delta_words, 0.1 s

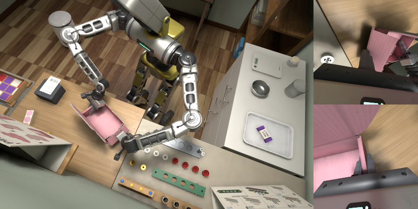R -346 1032 415, -45 77 -44, -70 0 71, 9. L -137 987 239, -35 87 35, -61 -50 62, 0. Base. Camera 1057, 5 91 42, 100 -6 0

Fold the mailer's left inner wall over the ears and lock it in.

R left 3 down 15 near 1 tipaway 0 close 2 L left 2 down 2 near 1 tipaway 0 open 1 B500500500
